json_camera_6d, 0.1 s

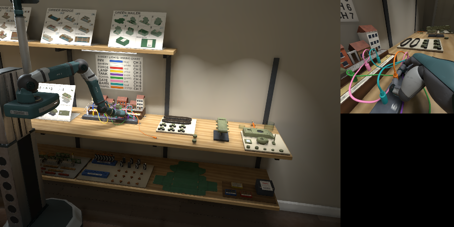R -392 28 2134, 2 38 92, 100 -2 -1, 2, tips 19 35 107, 19 57 108, 7 46 62. Base. Camera 822, 4 -94 -35
{"arm": {"position": [-0.392, 0.028, 2.134], "rotation": [-0.014, -0.923, 0.383, 1.000, -0.019, -0.008], "gripper": 0.002, "thumb": [0.019, 0.035, 0.107], "index": [0.019, 0.057, 0.108], "middle": [0.007, 0.046, 0.062]}, "base": [0.000, 0.000, 0.000]}

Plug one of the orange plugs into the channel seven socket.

{"arm": {"position": [-0.393, 0.037, 2.139], "rotation": [-0.008, -0.922, 0.387, 1.000, -0.010, -0.003], "gripper": 0.000, "thumb": [0.020, 0.055, 0.094], "index": [0.022, 0.040, 0.096], "middle": [0.007, 0.046, 0.062]}, "base": [0.000, 0.000, 0.000]}
